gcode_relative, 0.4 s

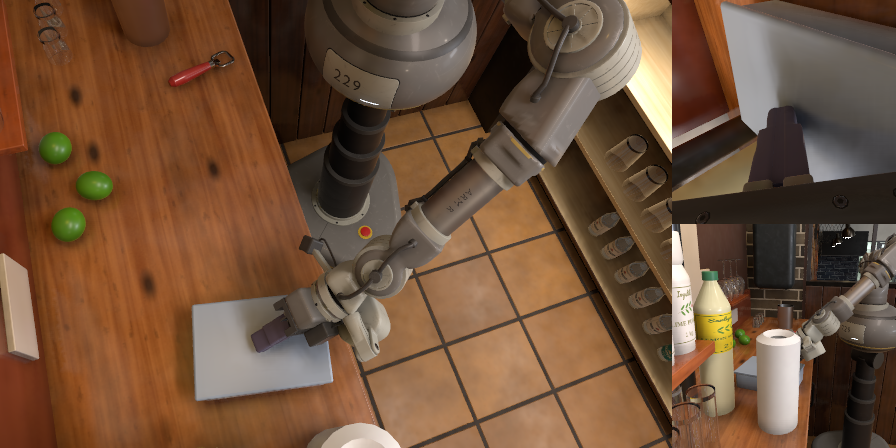R 644 71 74, 59 -48 -65, -50 41 -76, 0. Camera 759 146 834, -40 -7 -91, -43 90 12

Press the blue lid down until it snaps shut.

G91 G1 X-2.6 Y1.9 Z9.8 A0.0 B0.0 C0.0 S0.3
